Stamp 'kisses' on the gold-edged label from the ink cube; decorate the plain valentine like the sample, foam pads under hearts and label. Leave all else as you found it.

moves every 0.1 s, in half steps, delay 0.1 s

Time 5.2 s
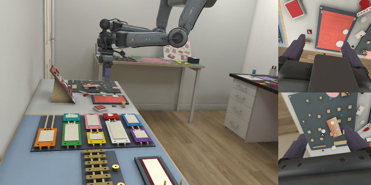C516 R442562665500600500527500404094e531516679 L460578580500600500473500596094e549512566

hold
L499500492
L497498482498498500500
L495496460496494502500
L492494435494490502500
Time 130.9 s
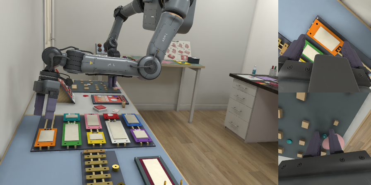C516 R460611661500600500570500571023e463487715 L422589455495595468433521572094e513543494

R500500500500500500486
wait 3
R500500500500500500496
hold
R500494500
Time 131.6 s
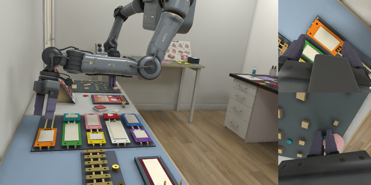C516 R461611661500600500570500571011e463487715 L422589455495595468433521572094e513543494

R500484500
R500474494500496500500
R503466482500490500500
R511464461502480500500e479498489
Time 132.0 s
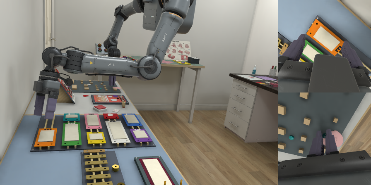C516 R461608660500600500569500572011e464486716 L422589455495595468433521572094e513543494

R516468437500468500500e456510469
R522478413500456500500
R529490394500446500500
R532498382500438500500
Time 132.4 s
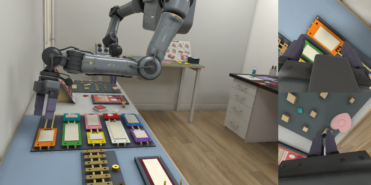C516 R465601644500600500546500589011e456488710 L422589455495595468433521572094e513543494

R532502380500438500500
R532502382500438498500e424552347
R534500382502438498500e436546338
R532500380500438500500e457538335
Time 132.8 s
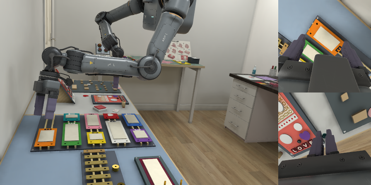C516 R472601618500600500499500600011e437501682 L422589455495595468433521572094e513543494

R534500380500438500500
R531502390500444500500
R526510405500452500500
R519518429500462500500
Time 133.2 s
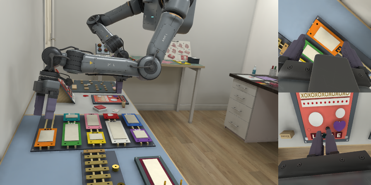C516 R479602593500600500456500590011e431508647 L422589454495595468433521572094e513543494

R513528455498476500500
R508532476498488500500
R503526492
R500520500
